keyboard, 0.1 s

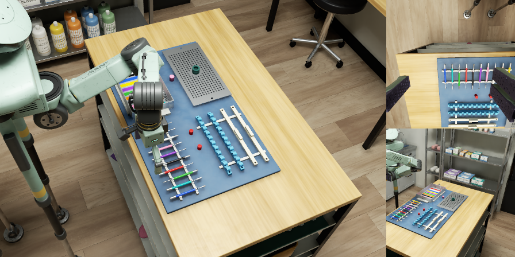R -61 1004 678, 0 100 0, -39 0 92, 120. Base. Camera 1289, 5 79 61, 100 -6 0

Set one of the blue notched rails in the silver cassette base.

B 11 -11 0.5
